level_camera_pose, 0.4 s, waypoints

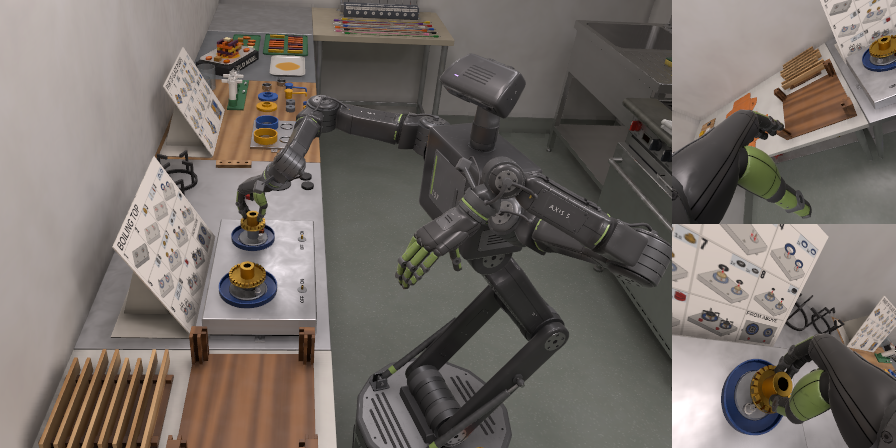R -178 920 1424, -1 100 6, -86 -4 50, 25, tips 14 24 124, 23 64 125, 6 64 126, -10 43 55, -22 41 51. L 214 707 930, 0 100 0, 95 0 31, 96, tips 15 12 123, 21 -106 124, 4 -106 125, -13 -107 122, -28 -104 102. Base. Camera 1060, 3 55 83, 100 -5 0
R456730606499600506414496550025t500500500i500500500m500500500r500500500l500500500 L554677483500600500595500531096t500500500i500500500m500500500r500500500l500500500 B500500500

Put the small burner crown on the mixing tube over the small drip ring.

R455730606499600506414496550010t502520495i498490497m500490496r500499500
